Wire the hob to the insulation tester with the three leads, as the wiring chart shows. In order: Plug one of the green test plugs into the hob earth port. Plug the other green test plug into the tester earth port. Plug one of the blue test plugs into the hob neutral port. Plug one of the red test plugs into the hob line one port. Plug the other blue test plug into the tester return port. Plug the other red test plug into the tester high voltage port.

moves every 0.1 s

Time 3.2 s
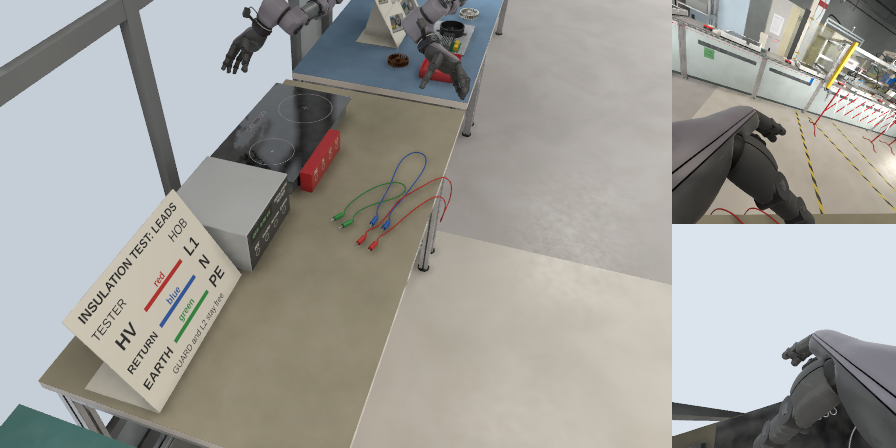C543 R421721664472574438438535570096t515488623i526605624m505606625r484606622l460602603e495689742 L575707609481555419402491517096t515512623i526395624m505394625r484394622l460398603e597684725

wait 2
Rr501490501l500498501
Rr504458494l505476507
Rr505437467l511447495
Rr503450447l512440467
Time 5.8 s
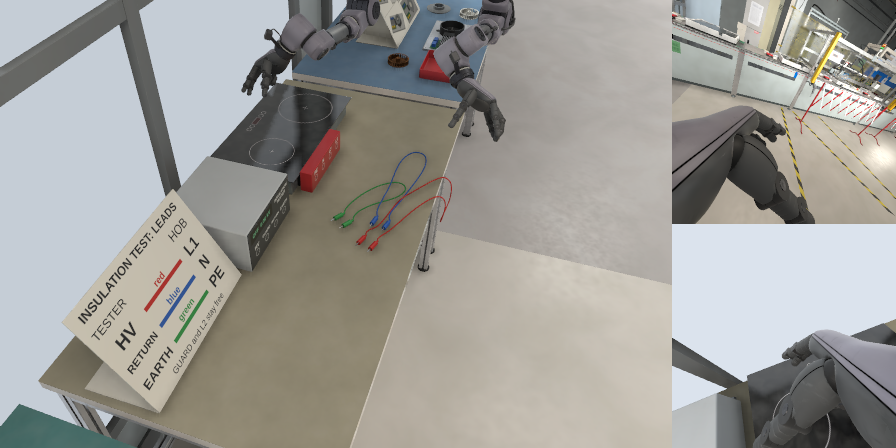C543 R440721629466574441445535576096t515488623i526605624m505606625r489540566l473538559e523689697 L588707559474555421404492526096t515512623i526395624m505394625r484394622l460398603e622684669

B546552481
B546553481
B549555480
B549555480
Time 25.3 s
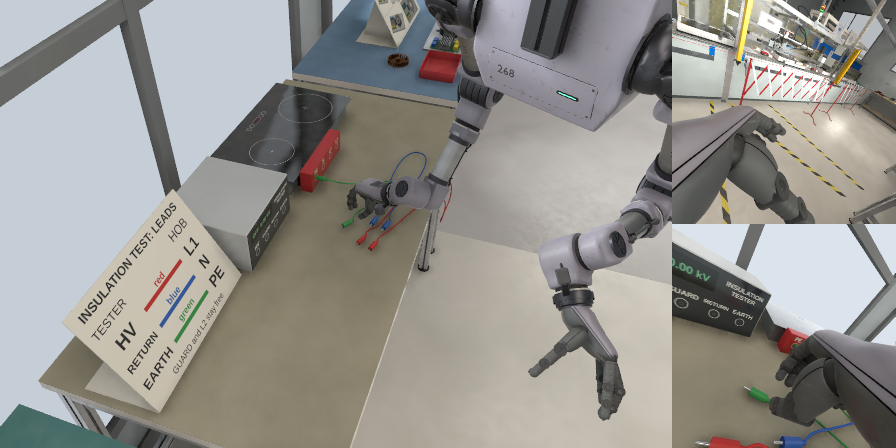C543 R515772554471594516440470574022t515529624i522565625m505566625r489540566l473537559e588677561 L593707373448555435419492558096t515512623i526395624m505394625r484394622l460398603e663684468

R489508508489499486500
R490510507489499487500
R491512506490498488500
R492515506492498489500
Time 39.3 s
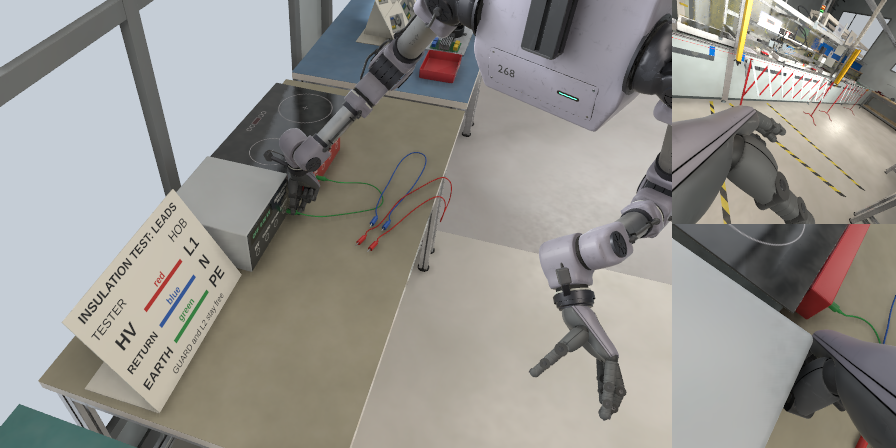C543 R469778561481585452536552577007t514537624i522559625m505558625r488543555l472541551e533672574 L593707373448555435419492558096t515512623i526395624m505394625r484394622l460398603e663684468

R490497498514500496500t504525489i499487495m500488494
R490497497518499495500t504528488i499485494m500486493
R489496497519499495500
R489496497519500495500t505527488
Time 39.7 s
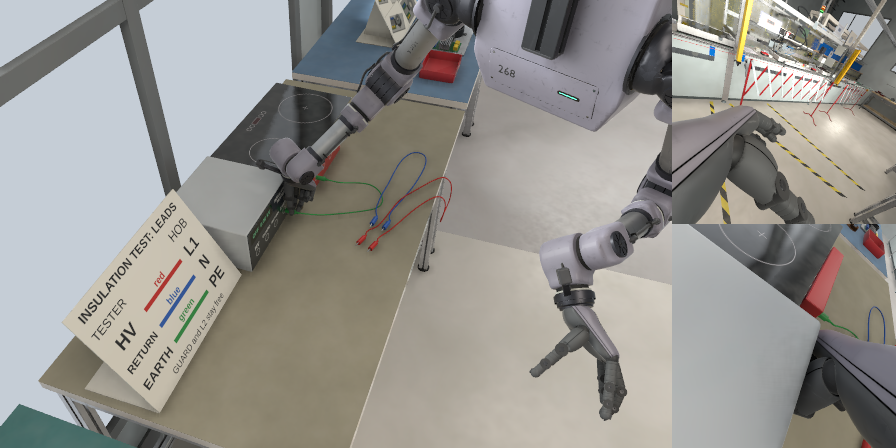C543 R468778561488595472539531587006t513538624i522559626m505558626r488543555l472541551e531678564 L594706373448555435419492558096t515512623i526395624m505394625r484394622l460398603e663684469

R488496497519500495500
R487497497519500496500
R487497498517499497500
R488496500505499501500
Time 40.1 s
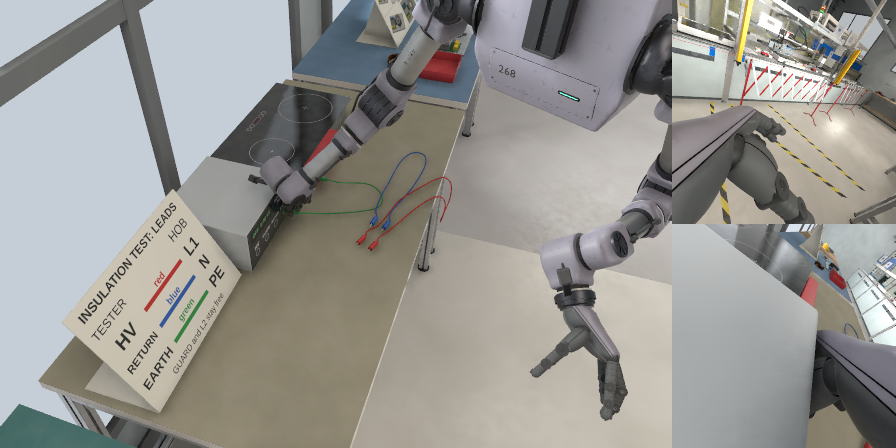C543 R468778561497600496541505591006t513538624i522559625m505559626r488543555l472541551e526683548 L594706373448555435419492558096t515512623i526395624m505394625r484394622l460398603e663684469

R488496503493499505500
R490496504491499505500
hold
hold
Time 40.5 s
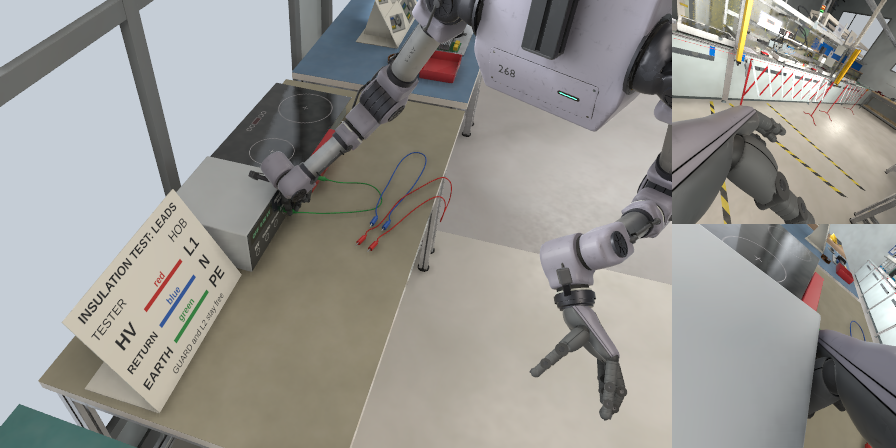C543 R467778561494599488541513590006t513538624i522560626m505559626r488543555l472541551e527682553 L594707373448555435419492558096t515512623i526395624m505394625r484394622l460398603e663684468

hold
R496499501500500501500t504520492i499488496m500489495
R499500501t501507498i500496499m500496499
R500500501500500500500t499500500i500501500m500501500
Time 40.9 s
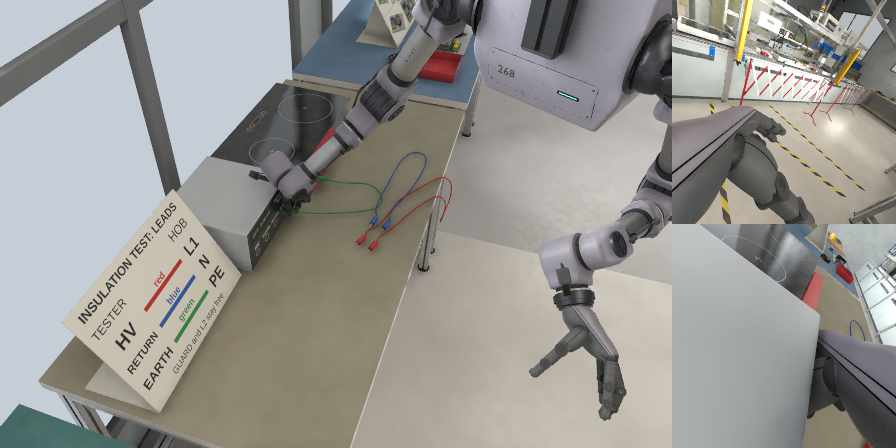C543 R467778561494599488541513590006t514538624i522560626m505559626r488543555l472541551e528682553 L593706373448555435419492558096t515512623i526395624m505394625r484394622l460398603e663684468

Rt499500500
Rt500500499i500501500m500501500
R500499500i500501500m500501500
R505492500500498500500t500498500i500503500m500503500
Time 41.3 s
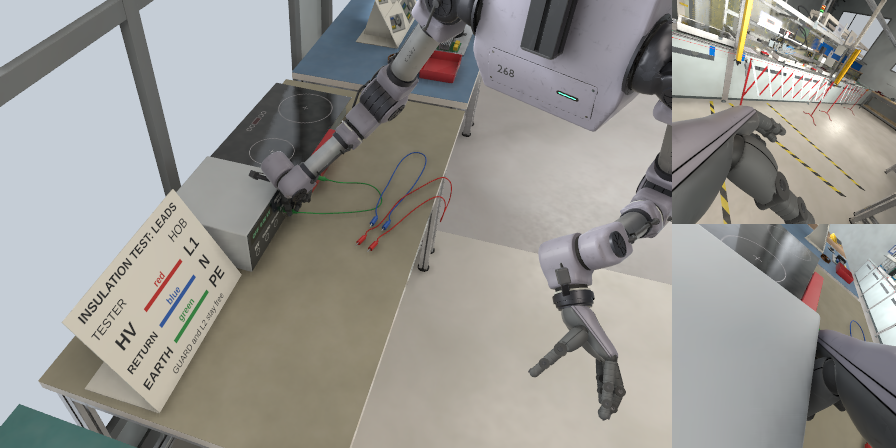C543 R467778561494599488541513590011t513535624i522561626m505560626r488543555l472541551e528682554 L593707373448555435419492558096t515512623i526395624m505394625r484394622l460398603e663684468

R511484499500495499500t501493500i501506500m500507500r500499503l500499502
R520482498500491496500m500505499r500499505l501498505
R525484495500487495500t501495500i500502499r500499506l501497505
R528488494501483494500i500499500m500500499r500499506l500498505
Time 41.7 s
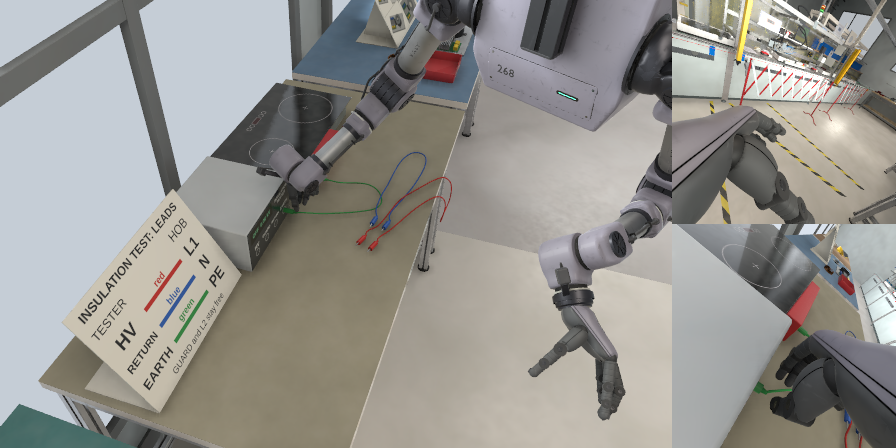C543 R474771560499599488530512595023t514529624i522567626m505566625r488542560l473538555e536680563 L593707373448555435419491558096t515512623i526395624m505394625r484394622l460398603e663684468

R529491494501482493500t501500500m500499500r500499505l500499504
R527493494501481493500i500499500r500499504l500500503
R526494495502481493500
R525496495503481494500
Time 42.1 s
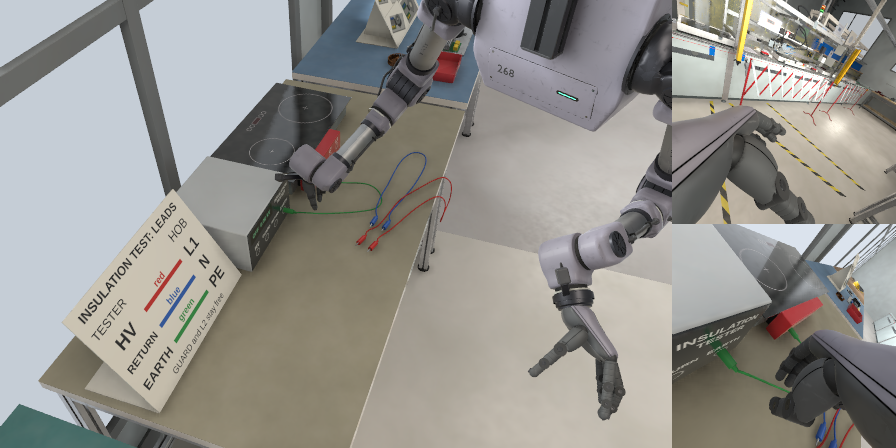C543 R486767558511599492505508600022t515529624i522565625m505565625r489540566l473537559e546679568 L593707373448555435419492558096t515512623i526395624m505394625r484394622l460398603e663684468

R524497494503482494500
R523498494503482494500
R522498495503482494500
R522499495504482495500
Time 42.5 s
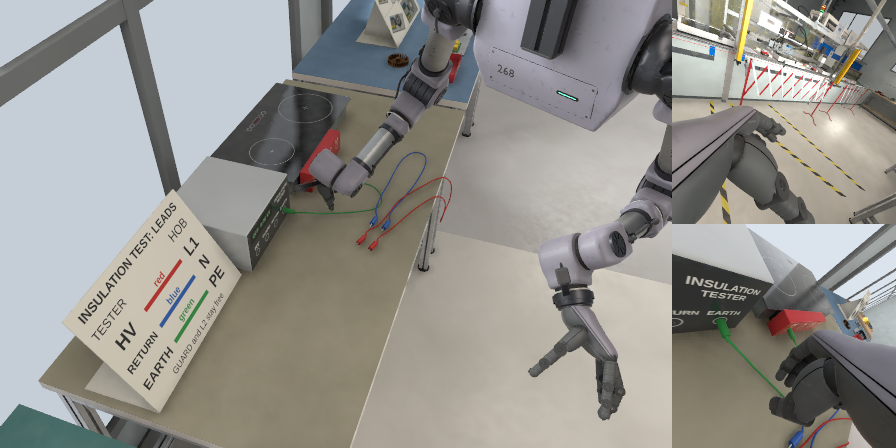C543 R496766556521598501478504598021t515529624i522565625m505565625r489540566l473537559e556681567 L593707373448555435419492558096t515512623i526395624m505394625r484394622l460398603e663684468

R522499496505482495500
R522500495505481495500
R521501496505481496500
R521501495505482496500
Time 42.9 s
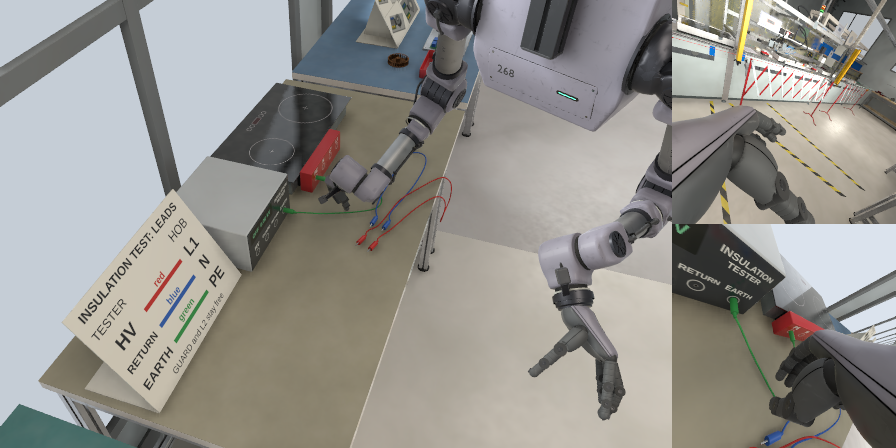C543 R505766554525596514453500588021t515529624i522565625m505565625r489540566l473537559e567682564 L593707373448555435419492558096t515512623i526395624m505394625r484394622l460398603e663684469

R522501495505482496500
R522502495506482497500
R523503496506482497500
R522504496506482498500
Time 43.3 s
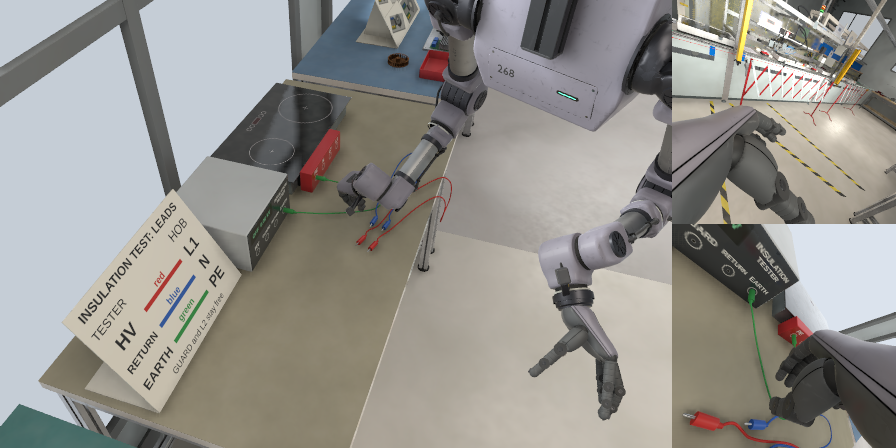C543 R514766553525592529432496573021t515529624i522565625m505565625r489540566l473537559e579681560 L593707373448555435419492558096t515512623i526395624m505394625r484394622l460398603e663684469

R522504497506482498500
R521505496505484499500
R518505496504487499500
R513504498503491500500
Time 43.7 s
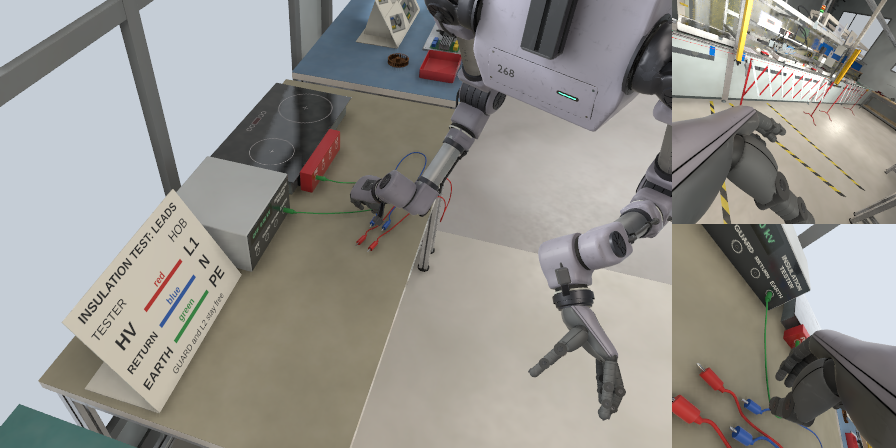C543 R523768552519589541416492554021t515529624i522565625m505565625r489540566l473537559e589679557 L593707373448555435419492558096t515512623i526395624m505394625r484394622l460398603e663684469

R509503499502494500500
R505502499501497500500
hold
hold
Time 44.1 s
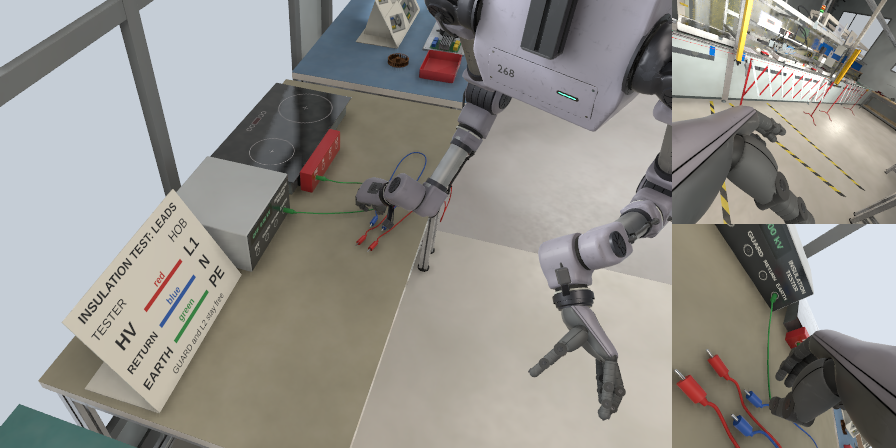C543 R525768551516588544413491549021t515529624i522565625m505565625r489540566l473537559e591678556 L593707373448555435419492558096t515512623i526395624m505394625r484394622l460398603e663684468

hold
R501501504496499501500
R502502507492499502500
R503504511488499503500
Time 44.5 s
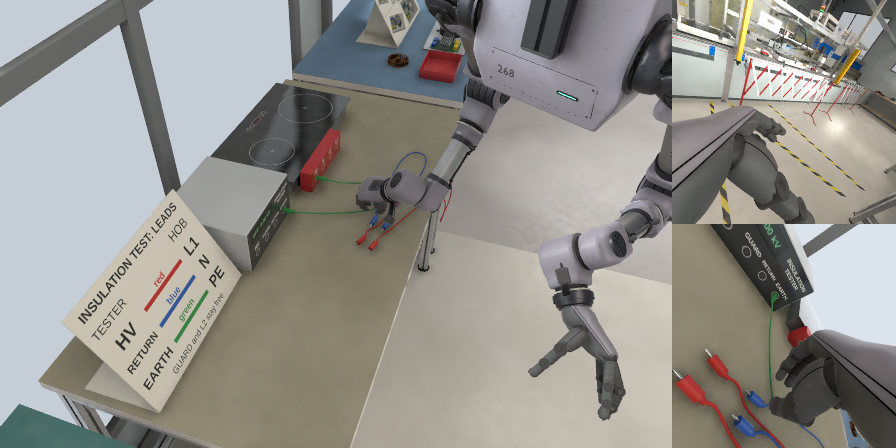C543 R526769553514592538413493549021t515529624i522565625m505565625r489540566l473537559e592676559 L593707373448555435419491558096t515512623i526395624m505394625r484394622l460398603e663684468

R504506511485498503500
R505507513483498504500
R505509514482499504500
R504512514482499504500
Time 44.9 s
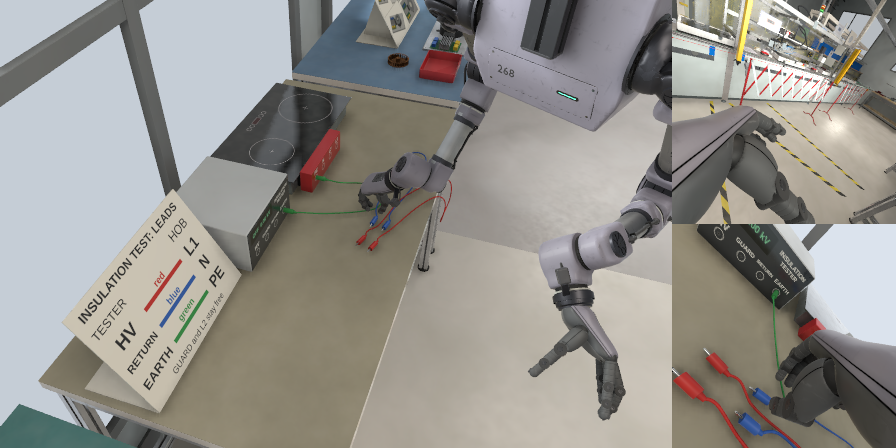C543 R527773557509598518412499548021t515529624i522565625m505565625r489540566l473537559e593669570 L593707373448555435419491558096t515512623i526395624m505394625r484394622l460398603e663684468

R504515513483499504500
R504519512485499503500
R503522509488500502500
R502522506492500501500
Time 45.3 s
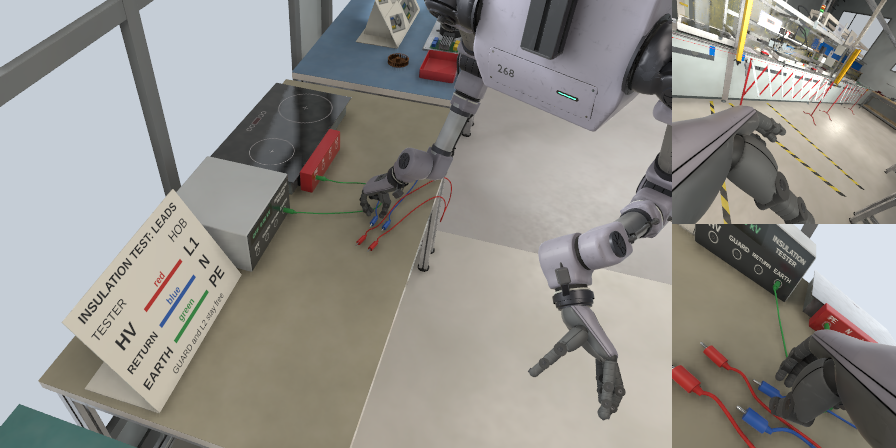C543 R528782561504600495412506546021t515529624i522565625m505565625r489540566l473537559e589666576 L593707373448555435419491558096t515512623i526395624m505394625r484394622l460398603e663684468

R502521503495500501500
R500516502
R500510501
R502509500
